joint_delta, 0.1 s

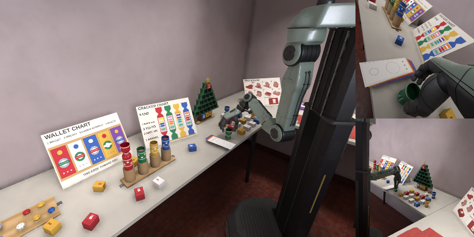R joints 70 -6 117 35 -96 -62, 310 -284 79, -1 1 -100, 100 1 -1, 61, tips 20 16 149, 31 96 150, 8 96 150, -14 48 79. Torso joints 699. Base. Camera 521 952 727, 12 -90 -42, -99 -12 -2

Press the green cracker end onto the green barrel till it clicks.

R500497492499511493501t499500500i500500500m500500500r500500499 B500500500
